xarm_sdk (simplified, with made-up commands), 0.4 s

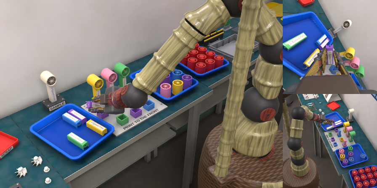R 387 477 915, 79 21 -58, 61 -35 71, 24. Base. Camera -565 781 1660, 72 -38 -58, -47 -88 -1
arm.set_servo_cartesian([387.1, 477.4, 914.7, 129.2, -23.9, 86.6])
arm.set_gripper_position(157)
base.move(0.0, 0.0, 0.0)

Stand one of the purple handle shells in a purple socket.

arm.set_servo_cartesian([407.7, 450.6, 915.0, 142.1, -60.0, 55.5])
arm.set_gripper_position(128)
base.move(0.1, 0.0, 0.0)
